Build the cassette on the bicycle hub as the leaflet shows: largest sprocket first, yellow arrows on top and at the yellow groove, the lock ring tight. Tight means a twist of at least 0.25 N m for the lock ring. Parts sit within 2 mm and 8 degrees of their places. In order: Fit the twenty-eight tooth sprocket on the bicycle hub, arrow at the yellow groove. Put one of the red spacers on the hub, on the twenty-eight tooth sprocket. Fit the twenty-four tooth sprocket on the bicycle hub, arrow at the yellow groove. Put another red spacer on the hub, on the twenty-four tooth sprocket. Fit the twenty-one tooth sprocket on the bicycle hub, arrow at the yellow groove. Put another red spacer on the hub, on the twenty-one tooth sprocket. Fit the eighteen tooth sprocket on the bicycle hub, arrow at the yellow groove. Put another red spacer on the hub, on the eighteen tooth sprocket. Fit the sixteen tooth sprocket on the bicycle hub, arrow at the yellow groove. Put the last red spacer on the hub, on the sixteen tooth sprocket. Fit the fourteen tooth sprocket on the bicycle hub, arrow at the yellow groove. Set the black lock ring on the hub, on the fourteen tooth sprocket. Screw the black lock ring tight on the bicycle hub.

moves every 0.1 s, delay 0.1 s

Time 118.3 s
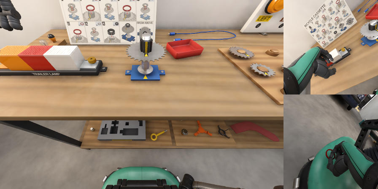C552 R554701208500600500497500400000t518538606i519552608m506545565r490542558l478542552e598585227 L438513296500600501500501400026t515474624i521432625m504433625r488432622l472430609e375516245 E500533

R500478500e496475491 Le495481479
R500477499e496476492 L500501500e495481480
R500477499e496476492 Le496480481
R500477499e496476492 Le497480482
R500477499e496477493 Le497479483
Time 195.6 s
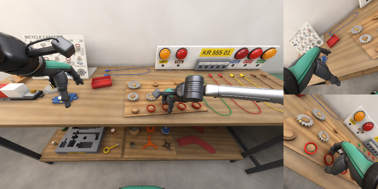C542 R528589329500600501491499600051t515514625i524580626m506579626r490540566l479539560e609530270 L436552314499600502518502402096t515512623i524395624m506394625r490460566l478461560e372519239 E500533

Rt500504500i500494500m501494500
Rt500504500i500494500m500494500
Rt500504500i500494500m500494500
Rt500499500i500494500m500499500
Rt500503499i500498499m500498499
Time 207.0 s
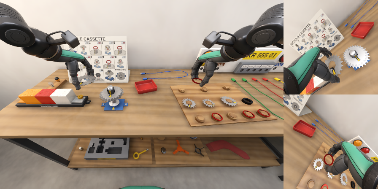C542 R556552335501600501492499600038t515518624i524571625m507570625r490542557l478541552e623524252 L436553335500600501492501400083t515504625i524406626m506406625r490457556l478458551e379516248 E500533

B509554500
B508546500
B506538500
B505529500
Rt502508499 Lt499494501 B503520500
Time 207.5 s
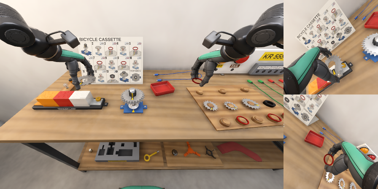C542 R556552335501600501492499600038t515518624i524571625m507570625r490542557l478541552e622524252 L436553334500600501492501400083t515504625i524406626m506406625r490457556l478458551e378516248 E500533

B502511500
hold
hold
hold
hold
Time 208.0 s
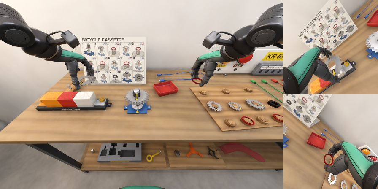C542 R556553335500600501492499600038t516518624i524571625m507570625r490542557l478541552e619524252 L436553335500600501492501400084t514505625i524406626m506406625r490457556l478458551e375516248 E500533

hold
hold
Rt499508499m500497499
hold
hold
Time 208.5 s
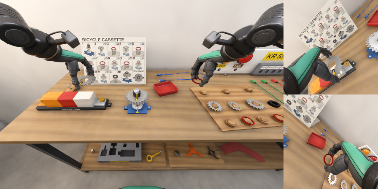C542 R556553335500600501492499600038t516518624i524571625m507570625r490542557l478541552e619524252 L436553335500600501492501400084t514505625i524406626m506406625r490457556l478458551e375516248 E500533

hold
R488499500
R475499499
R461498499 Lt501493501
R452498500
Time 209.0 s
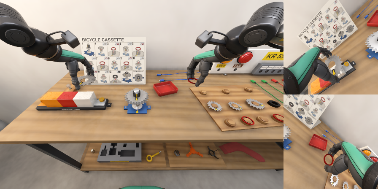C542 R550552334500600501492499600038t515518624i524571625m507570625r490542557l478541552e618523255 L436553335500600501492501400084t514505625i524406626m506406625r490457556l478458551e375516248 E500533

R443498500
R437498500e465482540
R434498499
R434498499501500500500
R435502498
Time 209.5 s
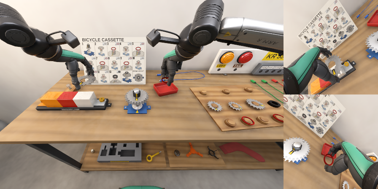C542 R519552334501600501492499600038t515518624i524571625m507570625r490542557l478541552e603516274 L436553335500600501492501400083t515504625i524406626m506406625r490457556l478458551e375516248 E500533

R439505497
R447509497
R458512497
R475516498
R490517499
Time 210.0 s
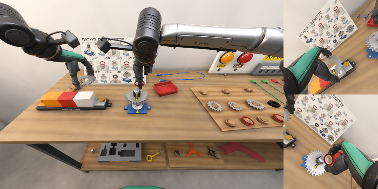C542 R492556333501600501491499600038t515518624i524571625m507570625r490542557l478541552e580513288 L436553335500600501492501400083t515504625i524406626m506406625r490457556l478458551e375516248 E500533

R499512499
hold
hold
R500499500
hold
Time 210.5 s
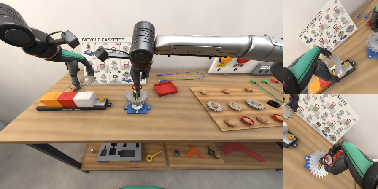C542 R491560333500600502491498600038t515518624i524571625m507570625r490542557l478541552e578514290 L436553335500600501492501400083t515504625i524406626m506406625r490457556l478458551e375516248 E500533

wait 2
R498503499
R497507499500500501500
R497510499
R499509500
R500508499
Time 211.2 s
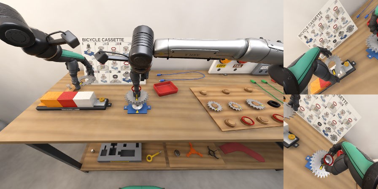C542 R490562332499600501491498600038t515518624i524571625m507570625r490542557l478541552e578515290 L436553335500600501492501400083t515504625i524406626m506406625r490457556l478458551e375516248 E500533

R501506499
R500504500 Lt499493501i500503500
R500502501
R500501500
R501500499
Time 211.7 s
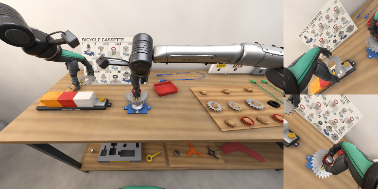C542 R490565333499600502491498600038t515518624i524571625m507570625r490542557l478541552e578517290 L436553335500600501492501400083t514504624i524406626m506406625r490457556l478458551e375516248 E500533

R501500500
R500501501
R500501500t501508499
R501501499
R501500500
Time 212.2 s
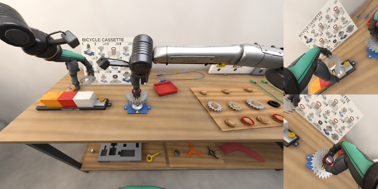C542 R490566333499600502491498600038t515518624i524571625m507570625r490542557l478541552e578517290 L436553335500600501492501400083t514504624i524406625m506406625r490457556l478458551e375516248 E500533

R500501501
Lt501494502
R500501499
R500501499 Lt501492501i500504500m500506500
R500502500
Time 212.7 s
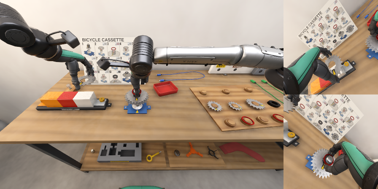C542 R490566333499600502491498600038t516518624i524571625m507570625r490542557l478541552e578517290 L436553335500600501492501400084t514505625i524406625m506406625r490457556l478458551e375516248 E500533

hold
hold
hold
hold
hold
hold
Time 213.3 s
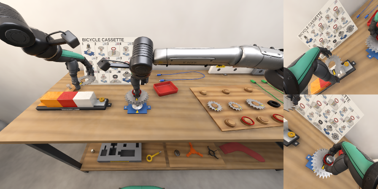C542 R490567333499600502491498600038t516518624i524571625m507570625r490542557l478541552e578517290 L436553335500600501492501400083t515505624i524407625m506407625r490457556l478458551e375516248 E500533

hold
R500503500
R500506500
R500508500
R500507500
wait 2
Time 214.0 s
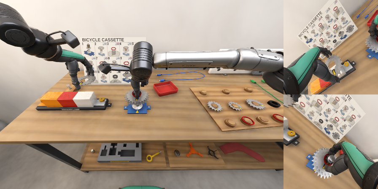C542 R490569333499600502491498600038t516518624i524571625m507570625r490542557l478541552e578519291 L436553335500600501492501400083t515505624i524407625m506407625r490457556l478458551e375516248 E500533

hold
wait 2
Rt500504500i500498500m500499500
Rt499500500i500499500m500499500
Rt500499500i500501500m500501500
Rt500498500i500502500m500502500
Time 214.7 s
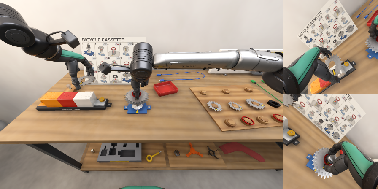C542 R490570333499600501491498600039t515517624i524571626m507571625r490542557l478541552e578519291 L436553335500600501492501400083t515505624i524407625m506407625r490457556l478458551e375516248 E500533

R500501499t500498500i500503500m500503500 Lt499491502m500505500
Rt500497500i500503500m500503500
Rt500491500i500510500m500512500r500499502l500500502
Rt500488500i500512500m500516500r500499504l501498505
Rt500488500m500516499
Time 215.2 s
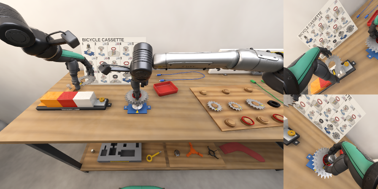C542 R490570333499600502491498600046t515514624i524576626m507575625r490542557l478541552e578519291 L436553335500600501492501400083t514505625i524406625m506407625r490457556l478458551e375516248 E500533

Rt500491500i500504500m500511499l500499502
Rr500498503l500500502
R500500500t500503500m500501500r500499505l501500503
Rt500517500i499494500m500492500r500500503l501500502
Rt501532497i499487499m499484499r500501499l501500499
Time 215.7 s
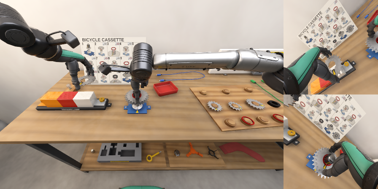C542 R490570332499600502491498600072t515502624i524585626m507592624r490539563l478540558e578519291 L436553335500600501492501400083t514505625i524406625m506406625r490457556l478458551e375516248 E500533

Rt503542491i499480497m499479497r500500497
Rt502530493i499487498m499483497r500500497l501500497
Rt499481502i501512501m500507502r500500502l500500502
Rt499475502i501518502m501513503r500501503l500499502
Rt499472501i501519501m501514503 Lt501492501i499504501
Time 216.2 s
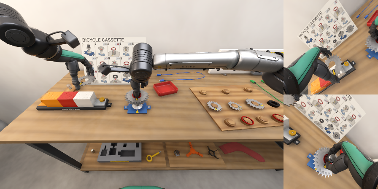C542 R490570332499600502491498600029t516527623i523571624m506572623r490540562l479540556e578519291 L436553335500600501492501400083t514505625i524406625m506406625r490457556l478458551e375516249 E500533

Rt499482499i500506500m501505501r500500502l500500502
Ri500499500m500502500l500500501
Rt500497499
Rt500505500
Rt500509501
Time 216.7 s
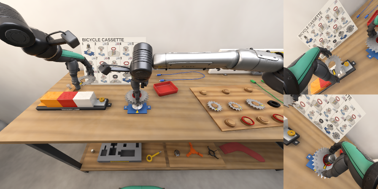C542 R490570333499600502491498600071t514499624i524586626m506585625r490540566l478539560e578519291 L436553335500600501492501400083t515505625i524406626m506407625r490457556l478458551e375516248 E500533

Rt500509501
R500495500t500507501
R500487500t501506500
R501474499t500503500m500499500
R502463498t500500499
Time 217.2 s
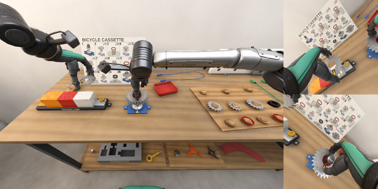C542 R490568332499600502491498600061t515509625i524585626m506585625r490540566l478539560e578518291 L436553335500600501492501400083t515505625i524406626m506407625r490457556l478458551e375516248 E500533

R514462491t500499500
R532472479e531487481
R548485470 L507499499
R557493469 L520499499500499500500
R562499474 L535498499501498500500t499492501i500504500
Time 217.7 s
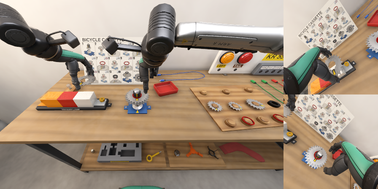C542 R502553326499600502491498600060t515509625i524585626m506585625r490540566l478539560e589512283 L437553335500600501492501400083t515505625i524406626m506407625r490457556l478458551e376515248 E500533

R566501482 L547498499501497500500
R567501488 L556499499501497500500e529473533
R567500491 L563499499501496500500e538469537
R563500491499500499500 L567499498501496500500e545470538
R557500492 L568502497501496500500e550475537
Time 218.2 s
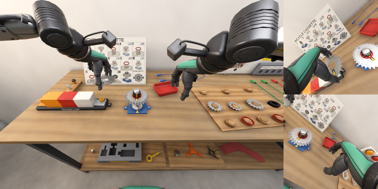C542 R534553317499600502491498600060t515509625i524585626m506585625r490540566l478539560e616520259 L461552335500600502497502400083t514505624i524407625m506407625r490457556l478458551e387504262 E500533

R546500494 L561507497501496500500e549482532
R535499496 L552512497e544489526
R522499497 L536515497
R510499499 L519517498
R502500499 L505515499
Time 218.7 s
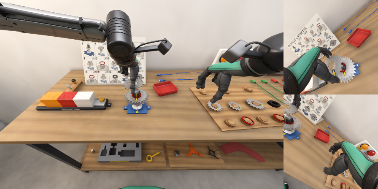C542 R556553314500600502491498600060t515509625i524585626m506585625r490540566l478539560e624527238 L489556333499600503502503400083t514505624i524407625m506407625r490457556l478458551e410496278 E500533

L500508500
hold
hold
Lt501491502
hold
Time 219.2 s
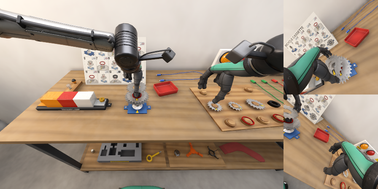C542 R557553314500600502491498600060t515509625i524585626m506585625r490540566l478539560e624528238 L491560333500600503502503400083t514505624i524407625m506407625r490457556l478458551e412497280 E500533

hold
hold
L500504500501500499500
L500508500
L500510500
L500508501
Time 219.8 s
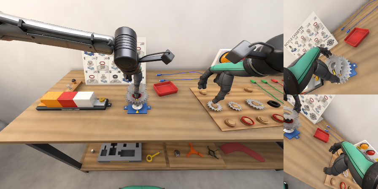C542 R557553314500600501492499600060t515509625i524585626m506585625r490540566l478539560e624528238 L491562333500600504502504400083t515505625i524407625m506407625r490457556l478458551e411498280 E500533

L500507500
L500506500
L500505500
L501504500
L500503500500498500500
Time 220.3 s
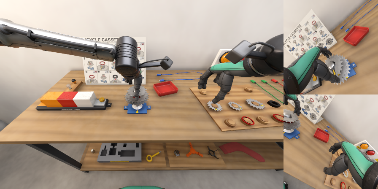C542 R557553314500600501492499600060t515509625i524585626m506585625r490540566l478539560e624528238 L491566334500600504502504400083t515505625i524407625m506407625r490457556l478458551e411500281 E500533

hold
L499500500500500500500
L499500500500503500500
hold
L499500499
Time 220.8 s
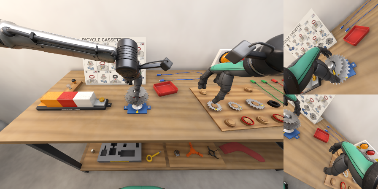C542 R557553314500600502492498600060t515509625i524585626m506585625r490540566l478539560e624528238 L491567334500600504502504400083t515505625i524407625m506407625r490457556l478458551e411500281 E500533

L500500499500498500500
L500499499501497500500e504495499
L501499499
L501499499500501500500
L501500500
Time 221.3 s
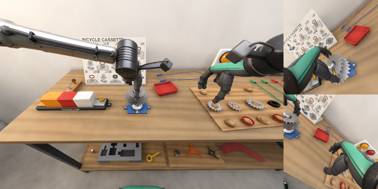C542 R557553314500600501492499600060t515509625i524585626m506585625r490540566l478539560e624528238 L491567333500600505504505400083t515505625i524406625m506407625r490457556l478458551e412499281 E500533

hold
L500500500
L500501500
hold
L500501500
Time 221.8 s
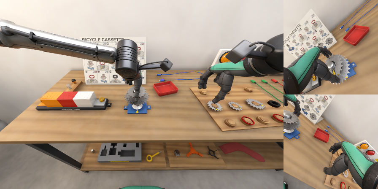C542 R557553314500600502492498600060t515509625i524585626m506585625r490540566l478539560e624528238 L491567333500600505502505400083t514505625i524406625m506406626r490457556l478458551e412499281 E500533

L500501500
hold
hold
hold
hold
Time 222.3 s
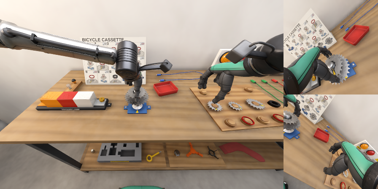C542 R557553314500600501492499600060t515509625i524585626m506585625r490540566l478539560e624528238 L491568334500600505502505400083t514505625i524406625m506406626r490457556l478458551e412500281 E500533

L500501500
L500504500
L500505500
L500504500
L500502500
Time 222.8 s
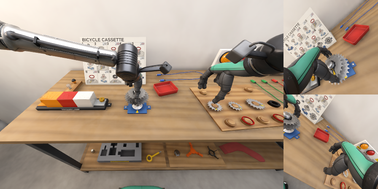C542 R557553314500600501492499600060t515509625i524585626m506585625r490540566l478539560e624528238 L491569334500600505502505400083t514505625i524406625m506407626r490457556l478458551e412500281 E500533

hold
hold
hold
Lt500496501i500502501m500502500
Lt500499500i500500501m500501500
Lt500501500i500499500m500499500
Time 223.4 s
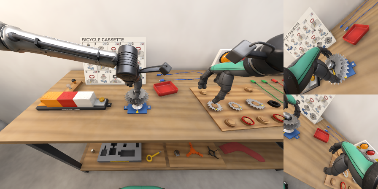C542 R557553314500600501492499600060t515509625i524585626m506585625r490540566l478539560e624528238 L491570334500600505502505400084t514505625i524406625m506406626r490457556l478458551e412500282 E500533

Lt500501500i500498499m500498500
L500500499t500502500i500497499m500497500
Lt500503499i500496500m500496500
Lt501504499i500489499m500489500r500500503l500502504
Lt501504499i500491499r500501503l500501503
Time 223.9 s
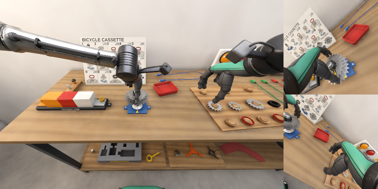C542 R557553314500600501492499600060t515509625i524585626m506585625r490540566l478539560e624528238 L491570333500600505502505400090t514508624i524403625m507403626r490457556l478458551e412500282 E500533

Lr500502507l501502506
Lr500501503l501501503
Lr500500502
Lr500500502l500500502
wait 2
Lr500500502l501500502
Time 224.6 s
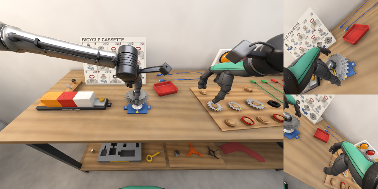C542 R557553314500600501492499600060t515509625i524585626m506585625r490540566l478539560e624528238 L491570333500600505502505400096t515512623i524394624m507394626r490459563l478460558e412500282 E500533

Lr500500502
hold
Lr500500501
Lr500501501
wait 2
L500490500t500496501i500505501m500505499
L500479500t500490503i499509503m500505501r500500499l500500499
L498466498t500499500i500504501m500501500r500499500l500501500
L492461494500499500500t500499500m500501500e491486486
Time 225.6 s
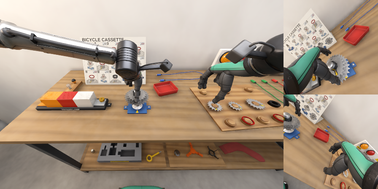C542 R557553314500600501492499600060t515509625i524585626m506585625r490540566l478539560e624528238 L491566333500600505502505400096t515508624i524398625m507397625r490460566l479460559e412499281 E500533

L476467481500494500500r500500501e479486478
L459480469499489500500e468492472
L446492466499487500500m500501500e458503468
L438497471498486500500e455511464
L434500479498486500500e454519462
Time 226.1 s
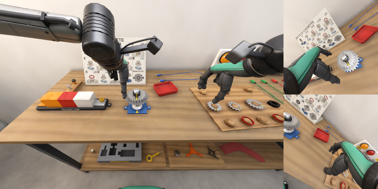C542 R557553314500600501491499600060t515509625i524585626m506585625r490540566l478539560e624528238 L477553323501600504514504401091t515507624i524403627m506398625r490460566l478461559e399496269 E500533

L433500486498486500500e457524460
L438500491498487501500
L446500492499488501500
L457500494499491501500
L468500496499493501500
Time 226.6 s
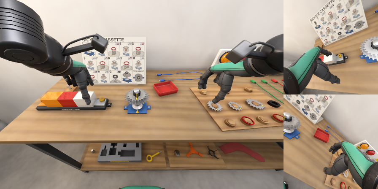C542 R557553314500600501491499600060t515509625i524585626m506585625r490540566l478539560e624528238 L446553315500600502536502407091t515507624i524403627m506399625r490460566l478461559e379507250 E500533

L482501498499496501500
hold
hold
L500500500
hold
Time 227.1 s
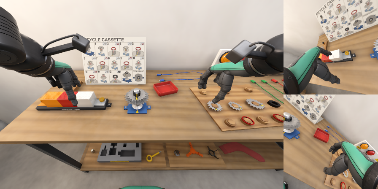C542 R557553314500600502492499600060t515509625i524585626m506585625r490540566l478539560e624528238 L437553314500600501542501409091t515507624i524403627m506399625r490460566l478461559e375513245 E500533

B500498500
B499493500
B499487500
B498482500
B498477500
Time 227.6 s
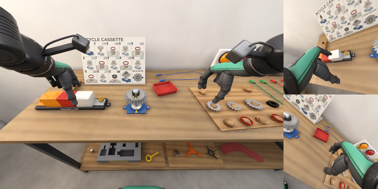C542 R557553314500600501491499600060t515509625i524585626m506585625r490540566l478539560e625528238 L437553314500600501542501409091t515507624i524403627m506399625r490460566l478461559e376513245 E500533

B497472500
B497467500
B497463500
B496459500
B496455500
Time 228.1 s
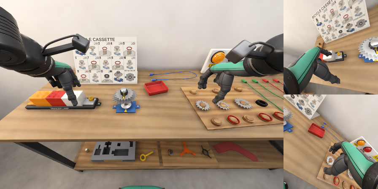C542 R557553314500600502491499600060t515509625i524585626m506585625r490540566l478539560e625528238 L437553314500600501542501409091t515507624i524403627m506399625r490460566l478461559e376513245 E500533

B495451500
L501499499 B495447500
B495444500
B495442500
B494440500
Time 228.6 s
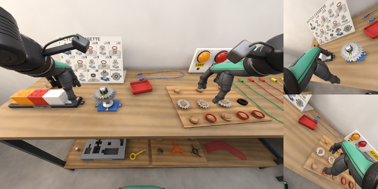C542 R557553314500600502492499600060t515509625i524585626m506585625r490540566l478539560e625528238 L437553314500600501542501409091t515507624i524403627m506399625r490460566l478461559e375513245 E500533

B494438500
B494437500
B494436500
B494436500
B494435500
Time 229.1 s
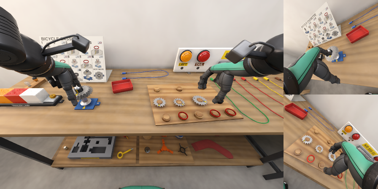C542 R557553314500600502492499600060t515509625i524585626m506585625r490540566l478539560e624528238 L437553314500600501542501409091t515507624i524403627m506399625r490460566l478461559e375513245 E500533

B494436500
B494437500
B494439500
B494440500
B495442500
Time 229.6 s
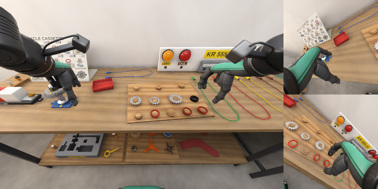C542 R557553314500600502492498600060t515509625i524585626m506585625r490540566l478539560e624528238 L437553314500600501542501409091t515507624i524403627m506399625r490460566l478461559e375513245 E500533

B495445500
B495449499
B495452499
B496456500
B497459501
